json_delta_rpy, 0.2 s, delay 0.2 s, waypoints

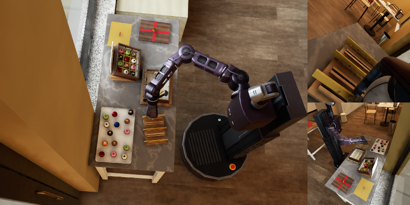R 512 -130 865, 0 0 -100, 16 99 0, 0, tips 13 31 105, 14 43 105, 5 37 57, -8 34 51, -18 33 47. Base. Camera 760 400 2683, -14 -32 -94, -98 20 8

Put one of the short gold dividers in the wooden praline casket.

{"arm": {"position": {"x": -27.7, "y": -86.2, "z": 40.0}, "rotation": {"roll": 2.2, "pitch": -1.8, "yaw": -6.6}, "thumb": {"thumb_x": 0.6, "thumb_y": 7.0, "thumb_z": -2.4}, "index": {"index_x": 0.9, "index_y": -1.5, "index_z": -0.8}, "middle": {"middle_x": 0.0, "middle_y": 0.0, "middle_z": -0.1}, "ring": {"ring_x": 0.0, "ring_y": 0.0, "ring_z": -0.2}, "little": {"little_x": 0.2, "little_y": 0.0, "little_z": 0.0}}, "base": {"forward": 0.1, "left": 0.5, "turn_left": 0.0}}
